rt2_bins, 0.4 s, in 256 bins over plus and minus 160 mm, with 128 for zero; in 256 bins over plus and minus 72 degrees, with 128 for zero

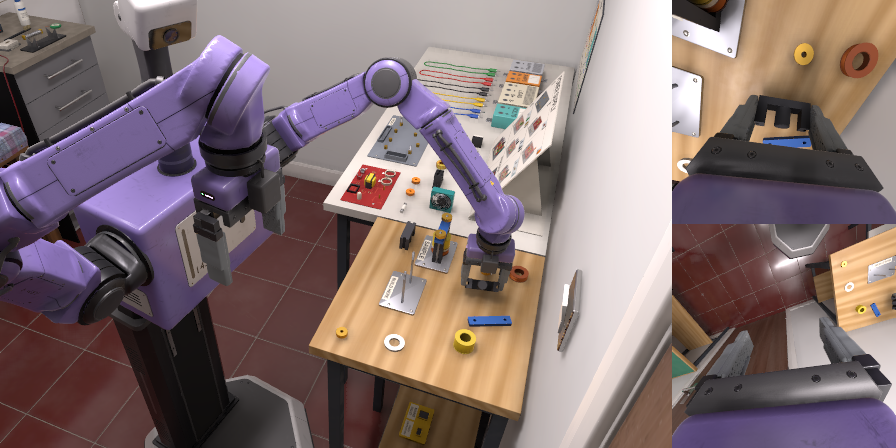R 377 -193 491, 0 0 -100, 0 100 0, 94. L 551 355 45, -3 10 -99, 94 33 0, 70. Base. Camera 728 -564 941, -40 66 -64, 85 52 0

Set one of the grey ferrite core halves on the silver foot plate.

0 128 128 128 128 128 128 0 127 131 120 87 114 131 94 128 128 128
